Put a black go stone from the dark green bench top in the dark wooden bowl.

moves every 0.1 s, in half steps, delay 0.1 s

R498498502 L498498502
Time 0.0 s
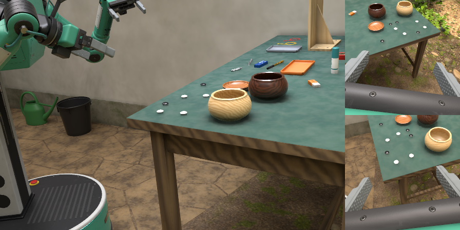C521 R448549508565554553570486429110e339576485 L455542666546542421411514456110e389590753

R502502511
R509508526500502502500
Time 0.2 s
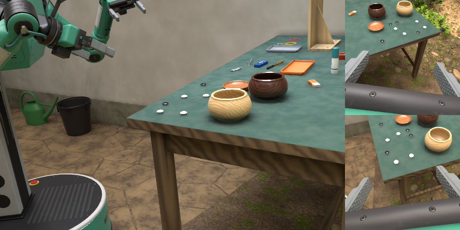C521 R448549508565554553570486429110e339576485 L455542666546542421411514456110e389590753

R520516543499504504500
R528524556501506504494
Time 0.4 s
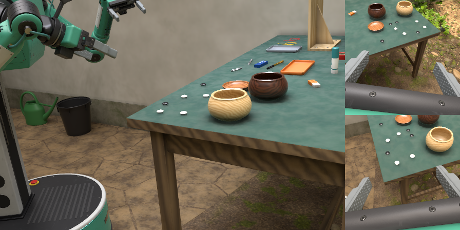C521 R450551511565555553569487429110e339576485 L455542666546542421411514456110e390590753

R532532567501506504500
R536536574501508506479
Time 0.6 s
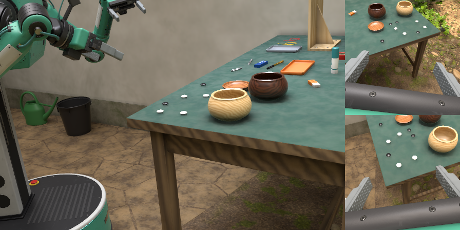C521 R453554518565556551568489427104e340575484 L455542666546542421411514456110e389590753

R540540577501508506500
R540542577501508506485
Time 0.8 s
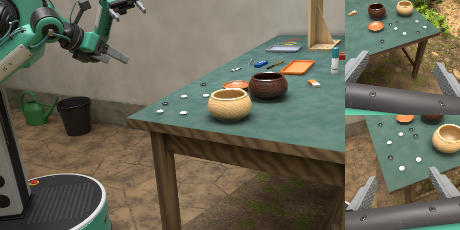C521 R458558526565558550566491425088e342574483 L455542666546542422411514456110e389590753

R540546575501508506500e538456475
R541546573501508506484e546448472
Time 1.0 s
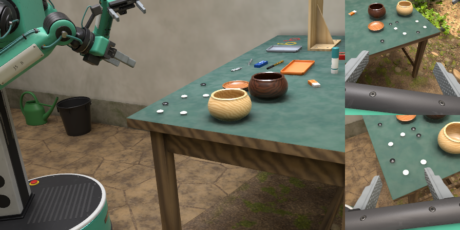C521 R462563534565559548564492423073e345571481 L455542666546542422411514456110e389590753

R536546564501506506500e551460481
R530542553501506504500e554532517
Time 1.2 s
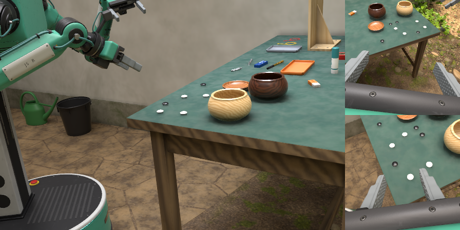C521 R467569541564561546562494422057e350565478 L455542666546542422411514456110e390590753

R528538546501506504489e559614563
R533544551501506504500e567650595
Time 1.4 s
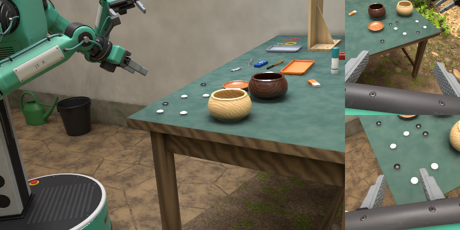C521 R470573546564562545560496420047e355566479 L455542666546542422411514456110e390590753

R540554557501506506500e569634607
R538560554501506506500e557602597
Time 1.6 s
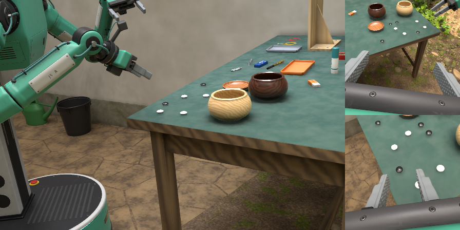C521 R474579551564563544559497419046e361582488 L455542666546542422411514456110e390590753

R534556543499506506500e538568575
R525550529499506504500e525550562
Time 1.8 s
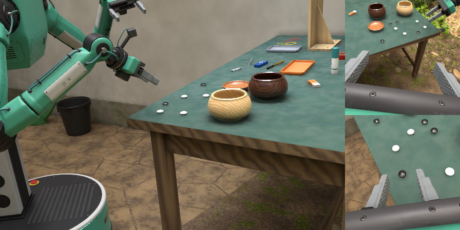C521 R478585557563565543557499418046e367593499 L455542666546542422411514456110e390590753

R519540520500506502500e515546558
R510526510500504502500e510534545
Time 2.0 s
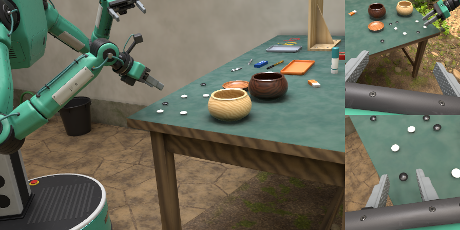C521 R481590559563566542555500417046e370599506 L455542666546542421411514456110e389590753

R503508505e508516522
R500500500500500500500
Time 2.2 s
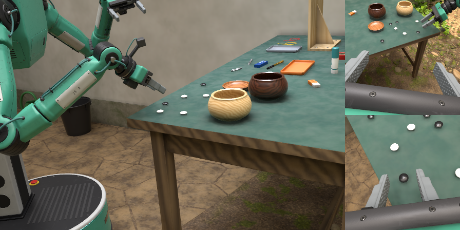C521 R482593560563566541554500416046e371603511 L455542666546542421411514456110e389590753

hold
R498498500
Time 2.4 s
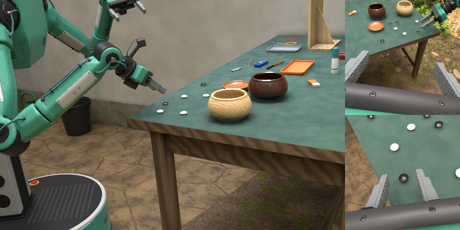C521 R482593560563566541555500416046e371603511 L455542666546542421411514456110e390590753

R501506504e503510517
R505516507e504526540
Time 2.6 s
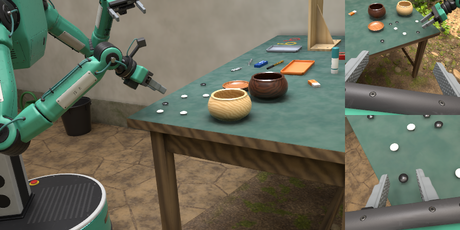C521 R482593560563566541554500416046e371603511 L455542666546542421411514456110e390590753

R510530512e503536558
R514538513e502538564
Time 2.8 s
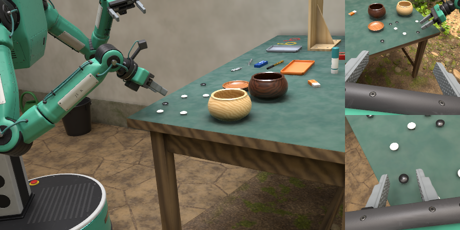C521 R483595561563566541555500416046e371606515 L455542666546542421411514456110e390590753

R514538513502500500500e501536565
R510532510e502532564
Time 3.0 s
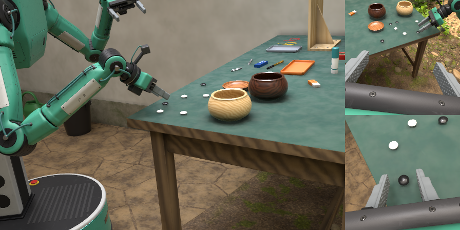C521 R485600562563566541555500416046e371610521 L455542666546542421411514456110e389590753

R505524507e503522547
R502514502e501510525
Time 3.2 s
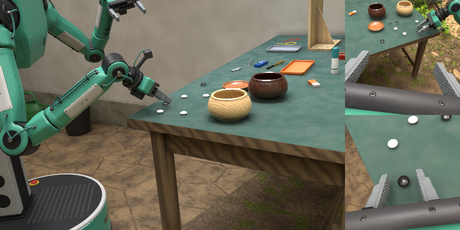C521 R486603563563566542555501416046e371613528 L455542666546542421411514456110e389590753

R500506500
hold
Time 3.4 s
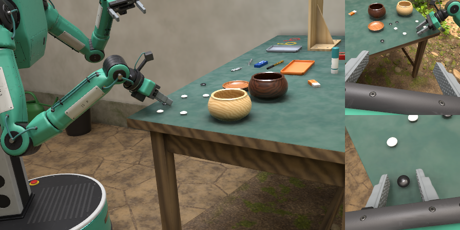C521 R486605564563566542555501416046e371615531 L455542666546542421411514456110e389590753

hold
R500498502500500500460
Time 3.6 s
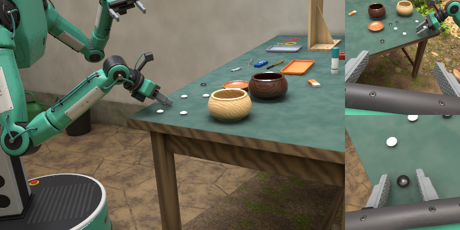C521 R486605564563566541555501416046e371615531 L455542666546542421411514456110e389590753

R500498500500500500460
R498498500500500500465
